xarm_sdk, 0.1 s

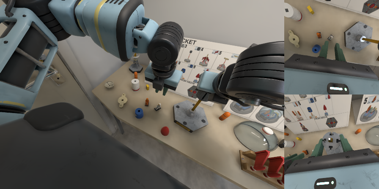R 518 -53 195, 64 5 -77, 9 -100 1, 51. L 475 102 151, 25 0 -97, 0 -100 0, 22. Base. Camera 197 38 443, 57 32 -75, 49 -87 0
right.set_servo_cartesian([517.8, -52.5, 194.8, 179.6, -40.0, 5.2])
right.set_gripper_position(392)
left.set_servo_cartesian([474.6, 102.3, 150.8, 179.8, -14.4, -0.1])
left.set_gripper_position(171)
base.move(0.0, 0.0, 0.0)

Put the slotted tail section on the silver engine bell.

right.set_servo_cartesian([517.8, -52.5, 156.8, 179.6, -40.0, 5.3])
right.set_gripper_position(355)
left.set_servo_cartesian([474.7, 102.3, 150.7, 179.8, -14.4, -0.1])
base.move(0.1, -0.1, 0.0)
